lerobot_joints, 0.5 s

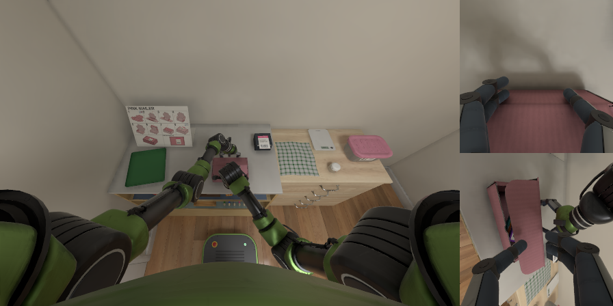R joints -38 -3 111 -4 -103 37, 475 -1 1061, 72 1 -70, 70 0 72, 29, tips 0 -24 146, 12 22 146, -12 22 147. L joints -16 32 42 42 -62 80, 654 0 927, 21 0 -98, -9 -100 -2, 87, tips 0 53 146, 12 -52 147, -12 -51 147. Torso joints 832. Base. Head 0 57. Camera 104 0 1824, 54 0 -84, 0 -100 0
{"right_j1.pos": -37.8, "right_j2.pos": -2.8, "right_j3.pos": 110.9, "right_j4.pos": -3.6, "right_j5.pos": -103.1, "right_j6.pos": 36.6, "right_grip.pos": 23, "right_thumb_x.pos": 0.0, "right_thumb_y.pos": -23.6, "right_thumb_z.pos": 145.7, "right_index_x.pos": 11.5, "right_index_y.pos": 22.3, "right_index_z.pos": 146.5, "right_middle_x.pos": -11.5, "right_middle_y.pos": 22.4, "right_middle_z.pos": 146.9, "left_j1.pos": -15.7, "left_j2.pos": 32.3, "left_j3.pos": 41.8, "left_j4.pos": 41.9, "left_j5.pos": -61.7, "left_j6.pos": 79.7, "left_grip.pos": 69, "left_thumb_x.pos": 0.0, "left_thumb_y.pos": 52.7, "left_thumb_z.pos": 146.0, "left_index_x.pos": 11.5, "left_index_y.pos": -51.7, "left_index_z.pos": 147.0, "left_middle_x.pos": -11.5, "left_middle_y.pos": -51.4, "left_middle_z.pos": 147.1, "t1.pos": 832.1, "forward.pos": 0.0, "left.pos": 0.0, "turn_left.pos": 0.0, "pan.pos": 0.1, "tilt.pos": 57.3}

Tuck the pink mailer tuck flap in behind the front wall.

{"right_j1.pos": -34.7, "right_j2.pos": 1.6, "right_j3.pos": 107.5, "right_j4.pos": -0.7, "right_j5.pos": -107.7, "right_j6.pos": 34.2, "right_grip.pos": 23, "right_thumb_x.pos": 0.0, "right_thumb_y.pos": -23.6, "right_thumb_z.pos": 145.6, "right_index_x.pos": 11.5, "right_index_y.pos": 22.6, "right_index_z.pos": 147.2, "right_middle_x.pos": -11.5, "right_middle_y.pos": 22.5, "right_middle_z.pos": 146.8, "left_j1.pos": -15.8, "left_j2.pos": 32.1, "left_j3.pos": 42.1, "left_j4.pos": 41.9, "left_j5.pos": -61.8, "left_j6.pos": 79.9, "left_grip.pos": 70, "left_thumb_x.pos": 0.0, "left_thumb_y.pos": 52.9, "left_thumb_z.pos": 145.9, "left_index_x.pos": 11.5, "left_index_y.pos": -52.1, "left_index_z.pos": 146.9, "left_middle_x.pos": -11.5, "left_middle_y.pos": -52.0, "left_middle_z.pos": 147.1, "t1.pos": 832.1, "forward.pos": 0.0, "left.pos": -0.1, "turn_left.pos": 0.0, "pan.pos": 0.2, "tilt.pos": 57.3}
